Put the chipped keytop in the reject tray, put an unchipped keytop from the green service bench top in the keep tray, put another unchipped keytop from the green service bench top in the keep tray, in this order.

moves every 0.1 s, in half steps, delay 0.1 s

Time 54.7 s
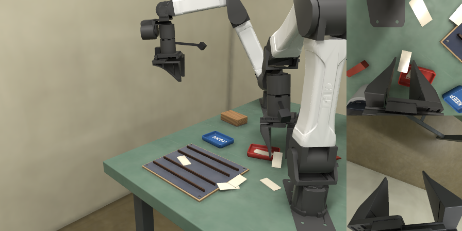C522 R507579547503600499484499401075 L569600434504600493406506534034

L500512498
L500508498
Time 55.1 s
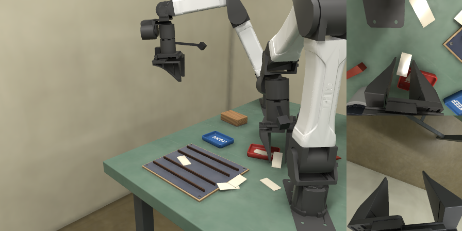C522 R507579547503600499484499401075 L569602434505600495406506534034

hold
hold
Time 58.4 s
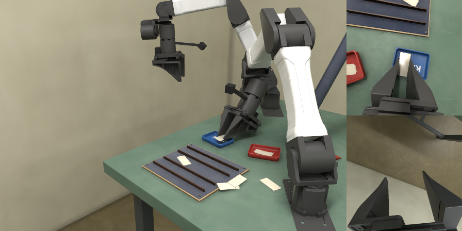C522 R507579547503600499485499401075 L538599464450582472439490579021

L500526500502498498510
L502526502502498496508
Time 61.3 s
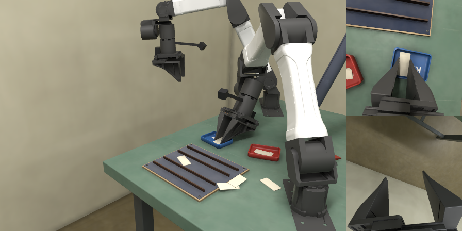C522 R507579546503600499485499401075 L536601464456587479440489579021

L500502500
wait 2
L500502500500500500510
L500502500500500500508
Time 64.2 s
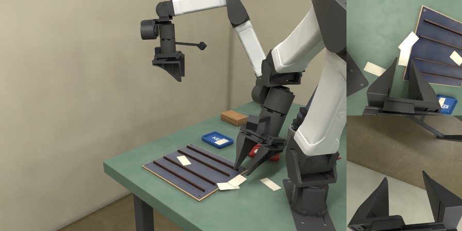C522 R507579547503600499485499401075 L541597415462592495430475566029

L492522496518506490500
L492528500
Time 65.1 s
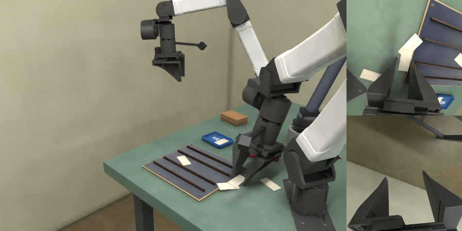C522 R507579547503600499485499401075 L539601414467594508430471565029

L498508502502502500497
hold
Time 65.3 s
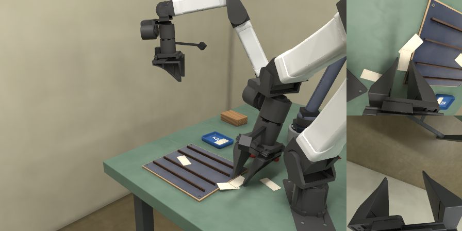C522 R507579547503600499485499401075 L539602414468594507430471565023

L498508504502500500497
hold
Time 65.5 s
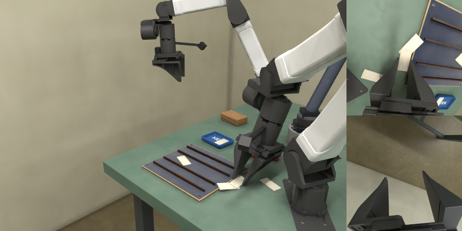C522 R507579547503600499485499401075 L539602414468594507430471566021

L498508506502500500497
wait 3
L498482506
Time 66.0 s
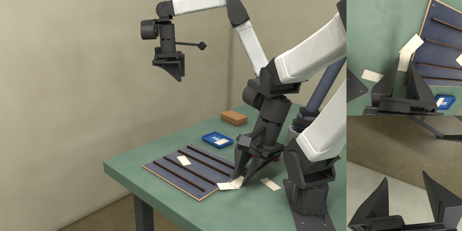C522 R507579547503600499485499401075 L539602414468594507430471566021

L498456512
L494444538
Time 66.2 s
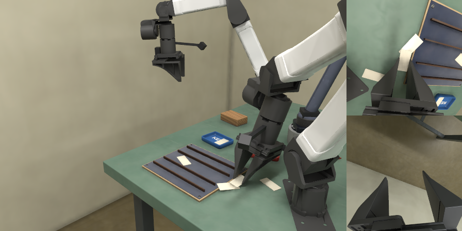C522 R507579547503600499485499401075 L539600414468595506430472566021

L492450568502502498500
L491466594496506496500
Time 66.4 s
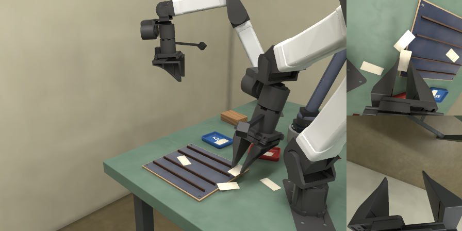C522 R507579547503600499485499401075 L538594418468594508430471566021

L491478608494506494500
L489490614490508492500
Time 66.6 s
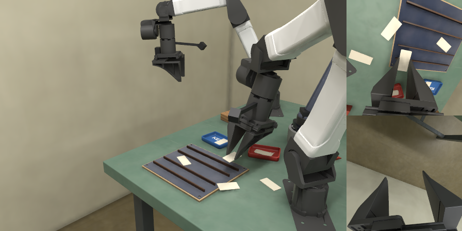C522 R507579546503600499485499401075 L537591428470595507432473568021

L489496612490508492500
L491502614488510490500
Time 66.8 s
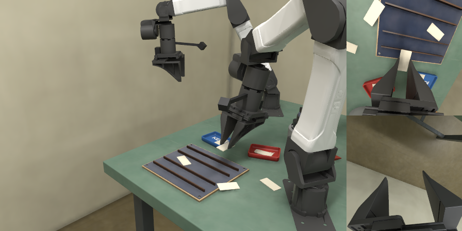C522 R507579547503600499485499401075 L535590440473596505433477570021

L495506616490512490500
L495510612490512490500
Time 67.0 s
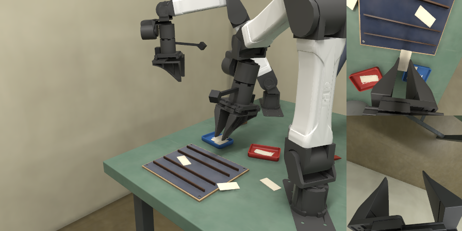C522 R507579547503600499485499401075 L533590451476597503434482573021

L499514602490512492500
L500522576492508494500
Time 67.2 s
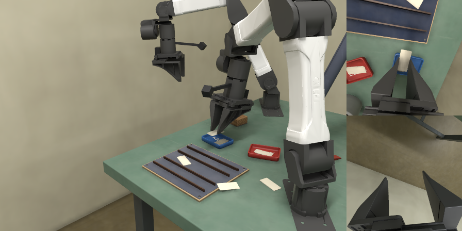C522 R507579546503600499485499401075 L531591462478598501437485576021

L500526550494506496500
L498518522
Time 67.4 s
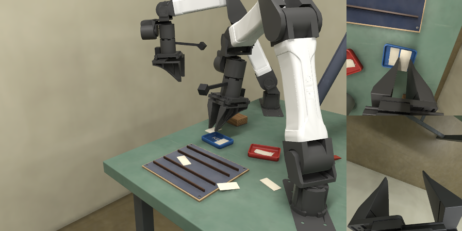C522 R507579547503600499485499401075 L531593469480598500438487578021

L502508510496502498500
hold
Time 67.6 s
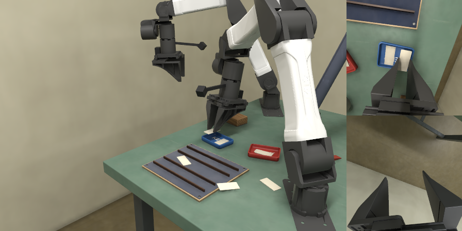C522 R507579547503600499485499401075 L530595471480598499439488578021

hold
L510514500
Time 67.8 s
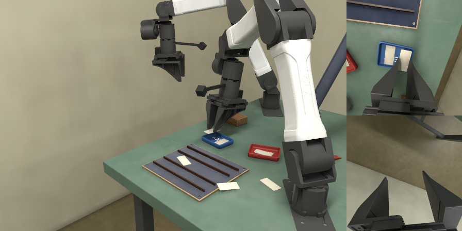C522 R507579547503600499485499401075 L531595471480598499439489578021

L514528498498504498500
L512536496496504498500
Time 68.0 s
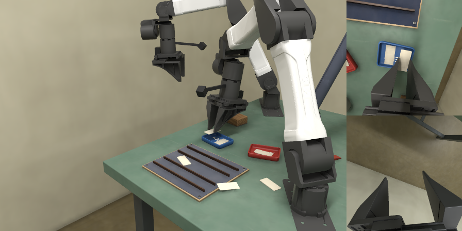C522 R507579546503600499485499401075 L531596471480598499439488579021

L506534496
L504526498
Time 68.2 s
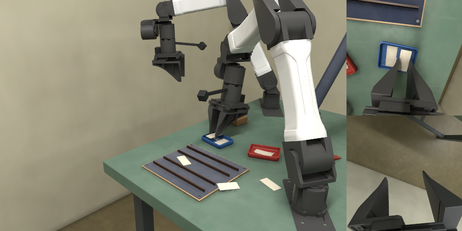C522 R507579547503600499485499401075 L532599471481598498440490579021

L502516498500500500508
hold
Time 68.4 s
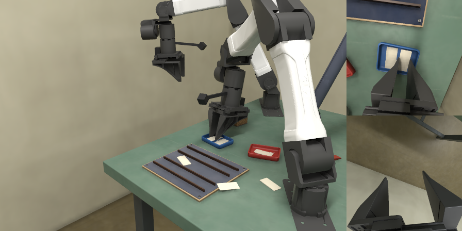C522 R507579547503600499485499401075 L532601471481598498440490579021

hold
hold
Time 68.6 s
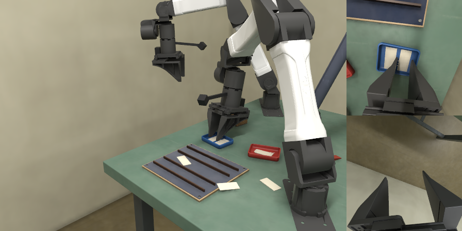C522 R507579547503600499485499401075 L532601471481598498440490579029

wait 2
L502484502
L502460502500500498500
L504432500502500496500
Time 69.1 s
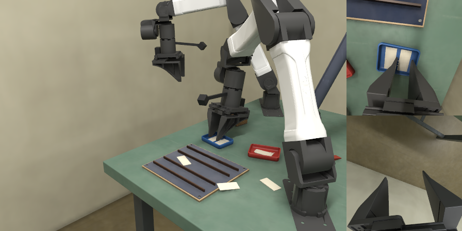C522 R507579547503600499485499401075 L532600470481598498440490579029

L506414498504500492526
L508408494504500484500
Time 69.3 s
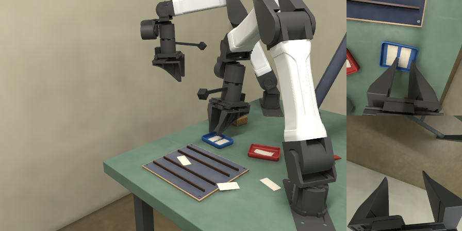C522 R507579547503600499485499401075 L532595470482598497440492579029

L508414492504500478535
L508432490502500478500
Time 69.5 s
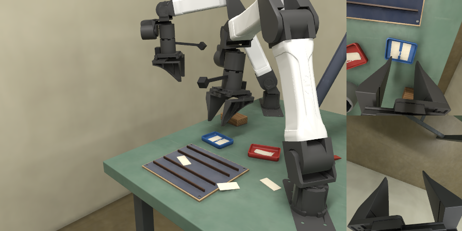C522 R507579547503600499485499401075 L533586470487599498439493579055

L508450490502498480500
L506468492
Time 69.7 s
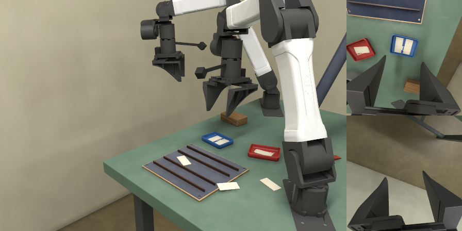C522 R507579547503600499485499401075 L534580469495600499439497579075

hold
hold
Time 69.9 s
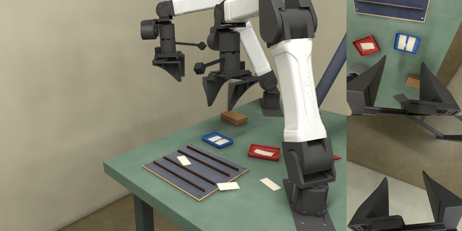C522 R507579546503600499485499401075 L534577468499600500438500579075

hold
hold
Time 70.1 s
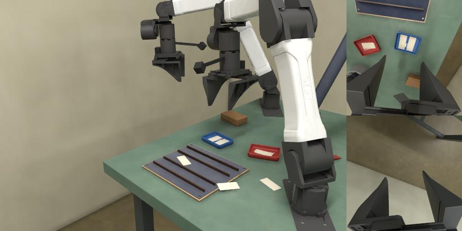C522 R507579547503600499485499401075 L535576468499600499438500579075

hold
hold
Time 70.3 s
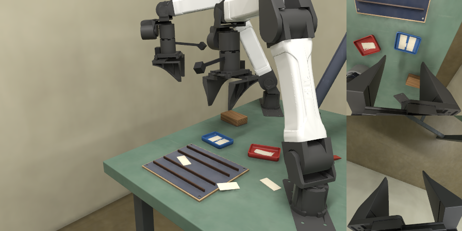C522 R507579547503600499485499401075 L535577468499600499438500579075

hold
hold
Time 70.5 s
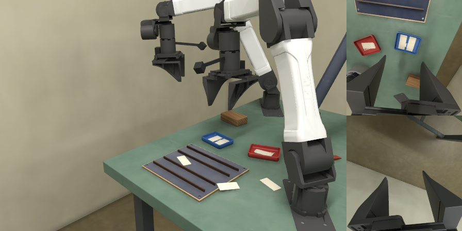C522 R507579547503600499485499401075 L535577468499600499438500579075

hold
hold
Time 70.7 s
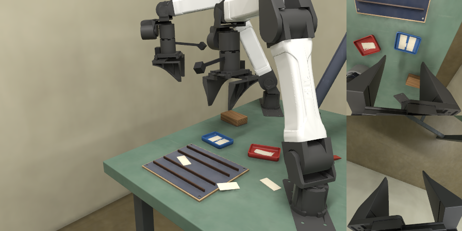C522 R507579547503600499485499401075 L535577468499600499438500579075

done
